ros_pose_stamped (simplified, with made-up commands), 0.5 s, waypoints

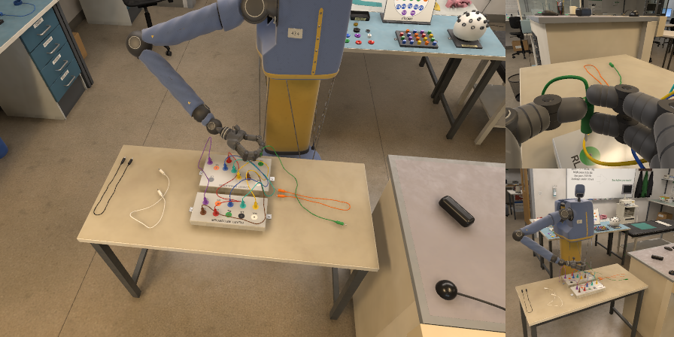R 541 -205 116, 50 86 -15, 86 -51 -6, 0, tips 0 -14 160, 15 6 162, -15 11 161. Base. Camera 1591 -227 1249, -64 -1 -77, -1 100 0
pose: {position: {x: 0.5412, y: -0.2053, z: 0.1158}, orientation: {x: -0.668, y: -0.358, z: -0.555, w: 0.343}}
gripper: {position: 0.0003}
thumb: {thumb_x: 0.0000, thumb_y: -0.0144, thumb_z: 0.1596}
index: {index_x: 0.0152, index_y: 0.0060, index_z: 0.1615}
middle: {middle_x: -0.0152, middle_y: 0.0109, middle_z: 0.1605}
base: {forward: 0.0000, left: 0.0000, turn_left: 0.000}

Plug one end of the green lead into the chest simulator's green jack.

pose: {position: {x: 0.5413, y: -0.2056, z: 0.0953}, orientation: {x: -0.667, y: -0.360, z: -0.556, w: 0.342}}
gripper: {position: 0.0000}
thumb: {thumb_x: 0.0000, thumb_y: 0.0046, thumb_z: 0.1466}
index: {index_x: 0.0152, index_y: -0.0110, index_z: 0.1506}
middle: {middle_x: -0.0152, middle_y: -0.0041, middle_z: 0.1515}
base: {forward: -0.0001, left: -0.0001, turn_left: -0.001}
